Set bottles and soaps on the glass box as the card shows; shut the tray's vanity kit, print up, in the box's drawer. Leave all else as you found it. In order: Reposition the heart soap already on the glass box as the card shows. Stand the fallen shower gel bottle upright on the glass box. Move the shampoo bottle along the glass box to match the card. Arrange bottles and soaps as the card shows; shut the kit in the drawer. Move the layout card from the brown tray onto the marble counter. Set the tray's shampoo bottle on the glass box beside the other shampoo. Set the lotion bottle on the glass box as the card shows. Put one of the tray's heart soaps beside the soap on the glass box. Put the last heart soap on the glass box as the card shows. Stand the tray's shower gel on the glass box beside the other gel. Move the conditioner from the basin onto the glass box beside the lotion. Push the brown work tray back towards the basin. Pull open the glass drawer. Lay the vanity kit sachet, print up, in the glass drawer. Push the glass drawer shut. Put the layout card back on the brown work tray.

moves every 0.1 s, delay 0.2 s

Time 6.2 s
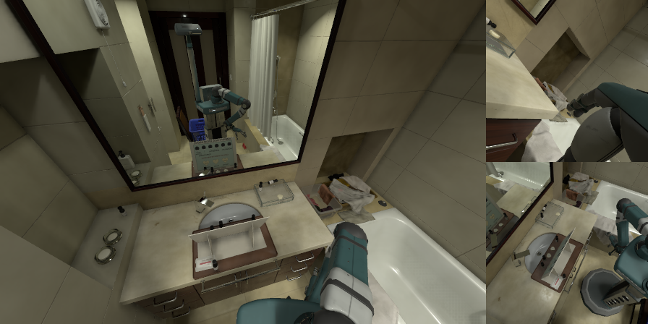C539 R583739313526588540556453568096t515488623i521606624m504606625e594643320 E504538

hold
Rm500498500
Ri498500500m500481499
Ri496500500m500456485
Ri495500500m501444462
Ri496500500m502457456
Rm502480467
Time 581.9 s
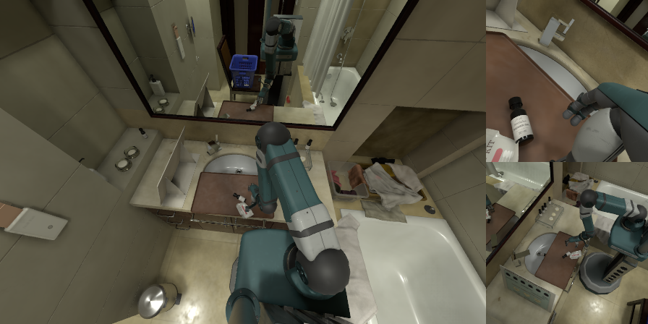C555 R512723344485599506487492599064t515507624i521586625m504587625e522587331 E508555

R500500500500500500500
hold
hold
hold
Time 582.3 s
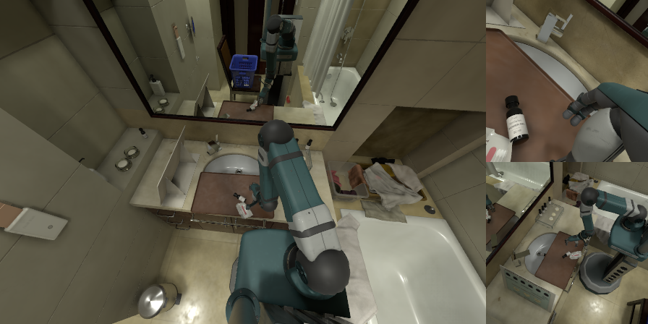C555 R513723344485599505487493599064t515507624i521586625m504587625e523587331 E508555

R499501497499497498500
R497503493498494496500
R495505487497489493500
R494506482496486490500
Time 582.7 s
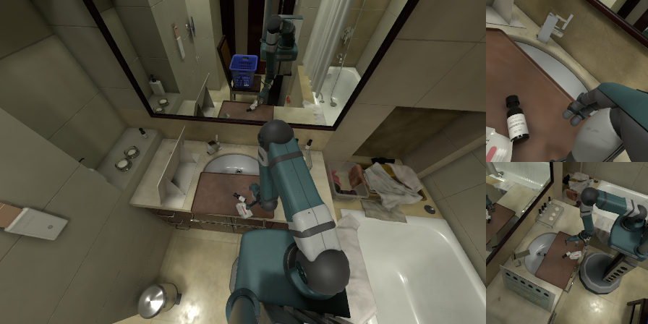C555 R512723343488599503483495598064t515507624i521586625m504587625e522586330 E508555

R493507479496482488500
R492507477496480488500
R491508476495479488500
R492508477495479488500
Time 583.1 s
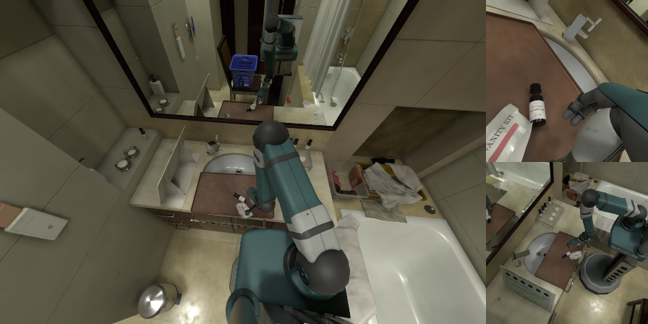C555 R510726334505600497459505591064t515507624i521586625m504587625e516586328 E508555

R493507480496482490500
R494507483497485492500
R495510488497489495500
R496512493498493497500
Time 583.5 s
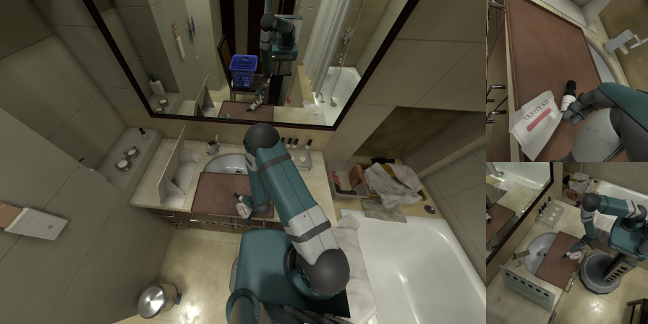C555 R509729326519598494440516578064t515507624i521586625m504587625e510586325 E508555

R498514496
R499514498500499500500
R500514499500499500500
R500513499
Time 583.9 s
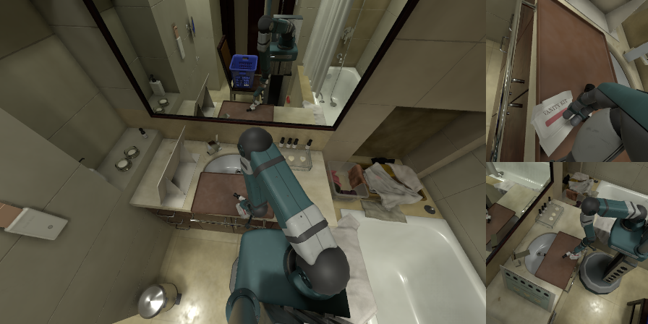C555 R508734323524597494434521572064t515507624i521586625m504587625e507592326 E508555

R500508500
hold
hold
Ri501503500
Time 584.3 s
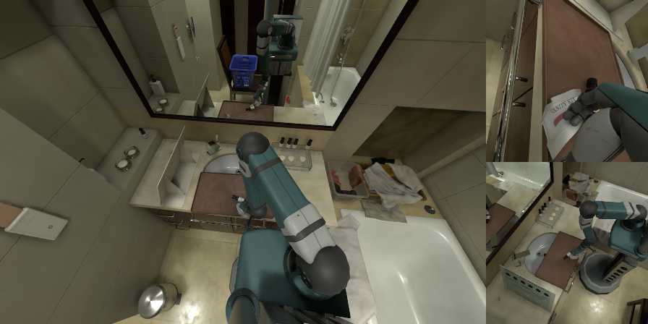C555 R507738323524597495433520571063t515507624i520585625m504586625e506595327 E508555

Ri502503501
Ri502504501
hold
Ri502505500
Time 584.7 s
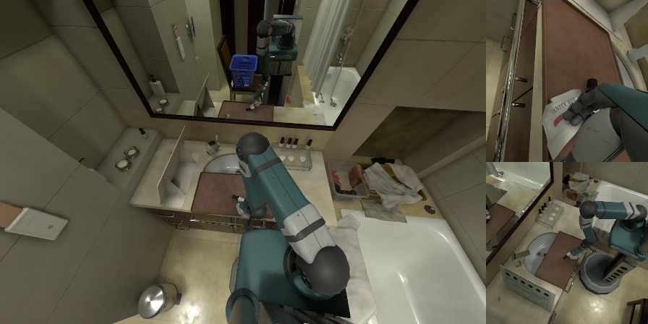C555 R507738323524597496433520572063t515507624i520585625m504586625e506595327 E508555

R502502500
Ri503505500
R501502500i503505500
Ri502505500
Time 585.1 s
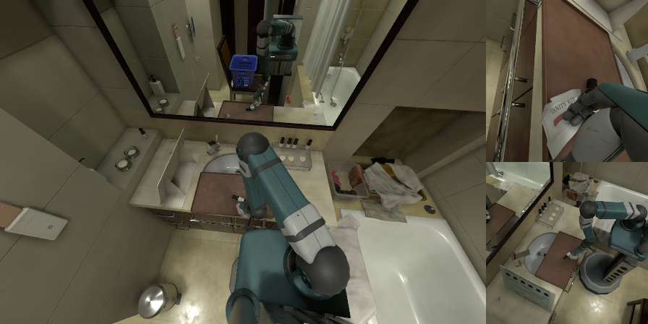C555 R507737323524597496433520572064t515507624i521585625m504586625e506595327 E508555

hold
hold
R502502502499501499500i501504500
R502502506
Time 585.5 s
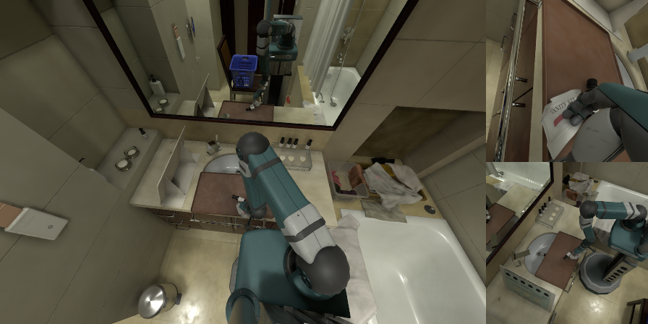C555 R507737323524597495433520571064t515507624i522587625m504586625e506594327 E508555

R502502510499502499500i500504500
R503501512
R503501512499502499500i498503500
R503502513500502500500
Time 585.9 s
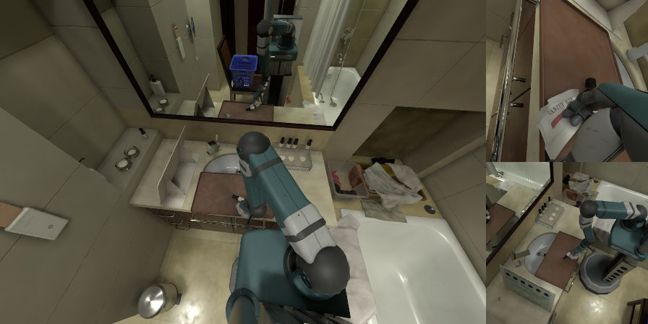C555 R507737325524597494434520572064t515507624i523587625m504586625e508593327 E508555

R503502513500503500500m501502500
R504501513
R504501513499502499500i499503500m501502501
R504502513499502499500
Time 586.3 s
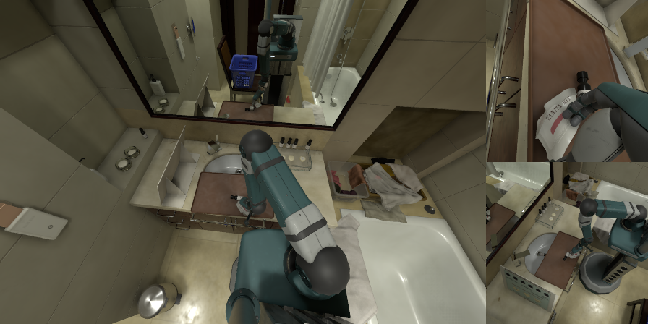C555 R507737330523597494436520574064t515507624i522587625m504586625e510593328 E508555

R503501512500502500500
R503501512500502500500i499504500m499500500
R504502512
R504501512500502500500
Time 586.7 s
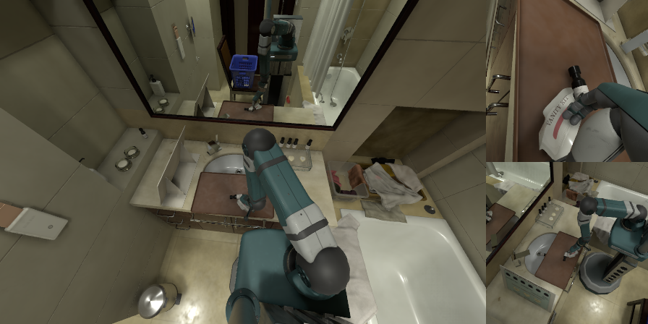C555 R508737334523597493438520576064t515507624i521586626m505588626e512592328 E508555

R503501509i499505500m500499500
hold
R502501503
hold
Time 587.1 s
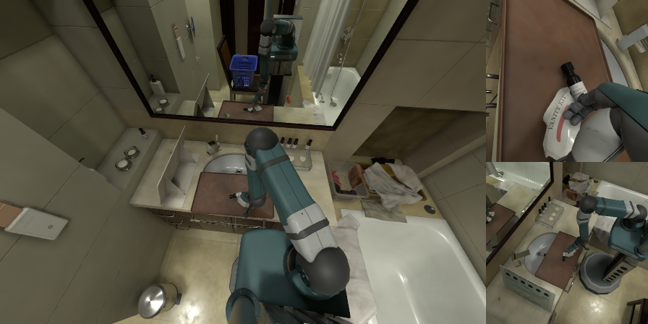C555 R508737337523597493439520577064t515507624i520586626m504587626e513592329 E508555

Ri500504499
R500497500i501504499
R501491501
R502485502500502501500i501500500
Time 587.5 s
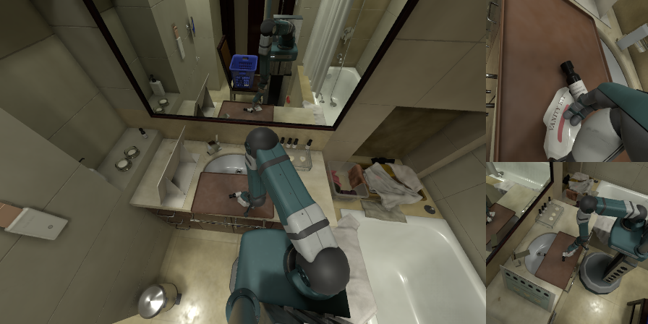C555 R508737337523597493439520577066t515507624i520589625m504587626e513592329 E508555

R502480503502506503500i500497500
R501481504504510507500
R499485505506515511500i500497500
R498489506507517514500
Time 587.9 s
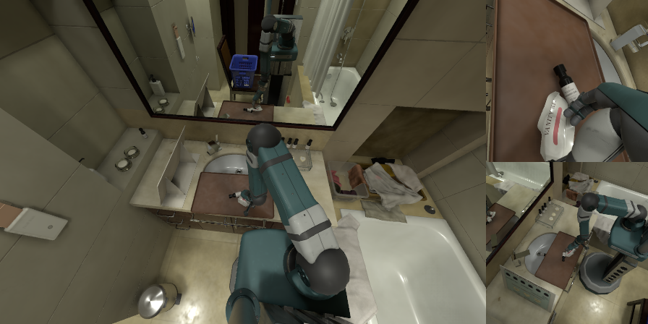C555 R508730338520598494443517581065t515507624i521589625m504587626e515585327 E508555

R499491506507517514500
R500493505506515513500
R499495504504511510500
R499497503503507507500
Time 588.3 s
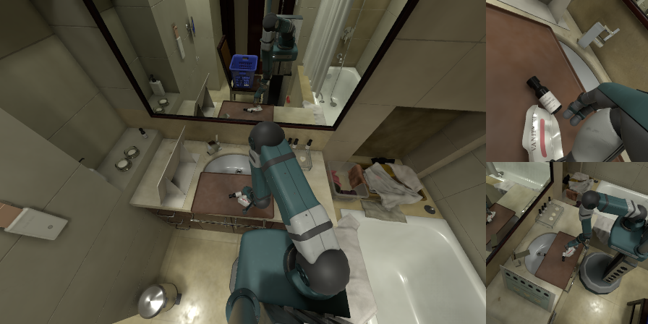C555 R507726341500600501463499593064t515507624i521587625m504587626e516586328 E508555

R500499501
hold
R501500500500500500500
hold
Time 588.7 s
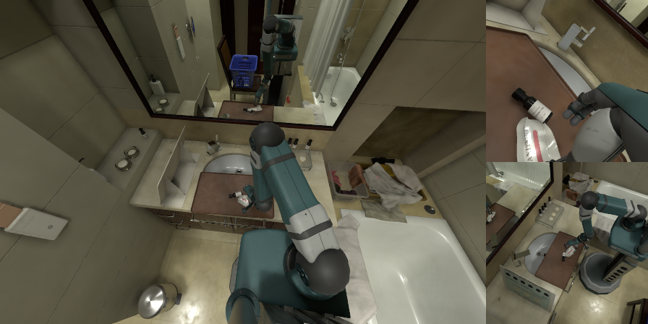C555 R506725342491600505471493596064t515507624i521587625m504587626e516588329 E508555

R500501500500499499500t500510500i500489500m500490499
R499503500501497498500t500504500i500497500m500499499
R497505500502494496500t501515499i500490500m500495499
R496508500504490493500t500504500i500495500m500495500
R495511500505486491500t500504500m500495500
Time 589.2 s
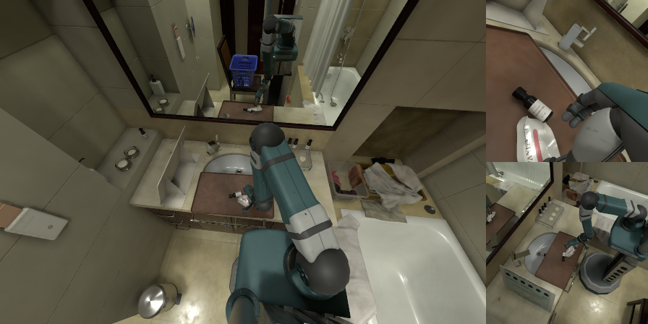C555 R506726342494600506467493594053t515514624i521581625m504583625e516589329 E508555

R494514500506484489500t499501500i500497500m500496500
R494514500506484489500t500504500i500497500m500499500
R495512500505486490500t501518497i500488498m500494499
R497511500504489492500t500502500i500498500m500499500
